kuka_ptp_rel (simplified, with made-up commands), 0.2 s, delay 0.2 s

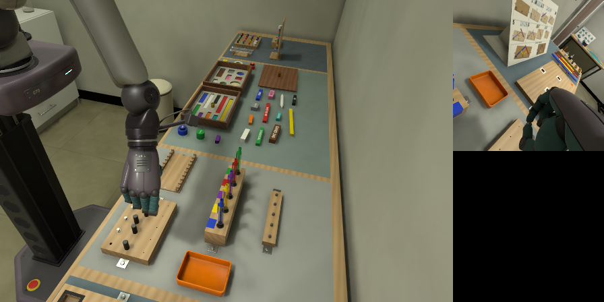R joints 7 47 -4 106 101 -29 -48, 525 -180 137, 0 -1 -100, 35 -94 1, 0, tips 18 36 106, 19 55 107, 6 44 68, -10 41 61, -21 40 55. Torso joints 823. Base. Camera 752 -544 649, -16 75 -64, 97 25 5

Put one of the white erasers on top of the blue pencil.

PTP_REL {A1 -0.22, A2 2.20, A3 3.36, A4 -7.47, A5 4.40, A6 -5.31, A7 -5.37}
GRIP(0.1)
